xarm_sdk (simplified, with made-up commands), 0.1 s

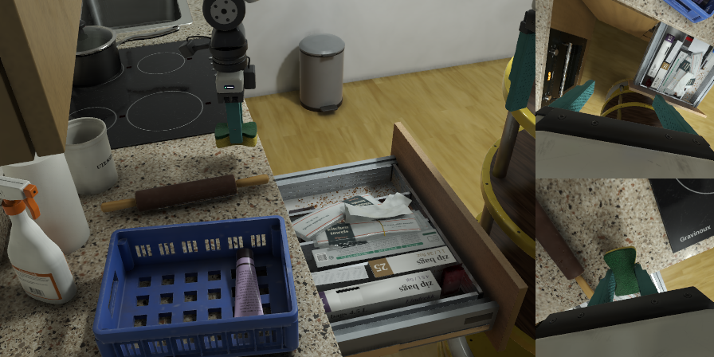R 718 -351 253, 0 0 -100, -36 -93 0, 36. L 499 176 516, 0 0 -100, 0 -100 0, 110. Camera 966 551 865, -25 -74 -62, -93 36 -5
right.set_servo_cartesian([718.4, -350.9, 252.8, 179.9, 0.0, -21.1])
right.set_gripper_position(278)
left.set_servo_cartesian([498.9, 176.0, 516.0, -179.9, 0.1, 0.0])
left.set_gripper_position(850)

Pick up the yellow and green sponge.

right.set_servo_cartesian([692.5, -347.8, 253.9, 179.9, 0.0, -30.1])
right.set_gripper_position(265)
left.set_servo_cartesian([499.1, 175.9, 516.0, -180.0, 0.0, 0.0])
